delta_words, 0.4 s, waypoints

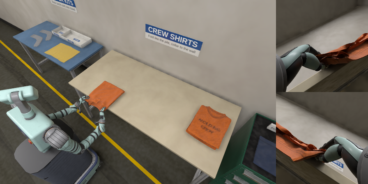R -380 1310 880, 19 10 98, 2 -100 10, 5, tips 13 28 106, 18 44 106, 1 46 106. L -564 1310 1014, 87 10 49, -9 99 -5, 3, tips 13 -28 105, 18 -42 106, 4 -45 107. Base. Camera 1317, -2 77 64, 100 3 0

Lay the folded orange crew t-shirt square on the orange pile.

R right 2 up 15 away 5 tipnear 4 tipleft 1 close 5t504536482i496477488m503487493 L right 4 up 15 away 3 tipnear 2 tipleft 4 close 3t504466483i496523488m500515492
